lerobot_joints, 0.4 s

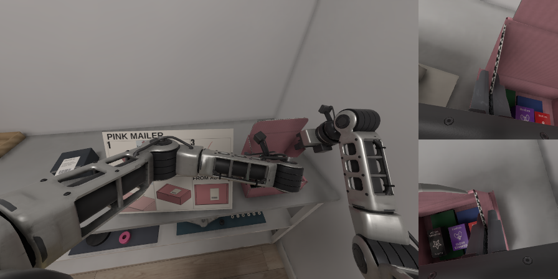R joints 33 19 -6 97 26 -99 -4, 555 -259 166, 46 13 -88, 25 -97 -1, 2. L joints 65 -7 -92 82 12 -105 104, 490 -69 154, 77 27 -58, 33 -94 1, 2. Torso joints 464. Base. Head 10 42. Camera 122 14 544, 73 13 -67, 17 -98 0
{"right_j1.pos": 32.9, "right_j2.pos": 18.5, "right_j3.pos": -5.5, "right_j4.pos": 96.5, "right_j5.pos": 26.4, "right_j6.pos": -98.8, "right_j7.pos": -3.9, "right_grip.pos": 2, "left_j1.pos": 64.6, "left_j2.pos": -7.5, "left_j3.pos": -91.9, "left_j4.pos": 82.3, "left_j5.pos": 12.0, "left_j6.pos": -104.7, "left_j7.pos": 103.6, "left_grip.pos": 2, "t1.pos": 464.0, "forward.pos": 0.0, "left.pos": 0.0, "turn_left.pos": 0.0, "pan.pos": 10.1, "tilt.pos": 42.0}

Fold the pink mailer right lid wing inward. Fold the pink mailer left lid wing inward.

{"right_j1.pos": 11.8, "right_j2.pos": 17.8, "right_j3.pos": 3.4, "right_j4.pos": 110.6, "right_j5.pos": 28.4, "right_j6.pos": -75.5, "right_j7.pos": -6.6, "right_grip.pos": 0, "left_j1.pos": 58.8, "left_j2.pos": -14.5, "left_j3.pos": -106.1, "left_j4.pos": 73.0, "left_j5.pos": -4.6, "left_j6.pos": -109.9, "left_j7.pos": 115.1, "left_grip.pos": 0, "t1.pos": 464.0, "forward.pos": 0.0, "left.pos": 0.0, "turn_left.pos": 0.0, "pan.pos": 9.9, "tilt.pos": 41.9}
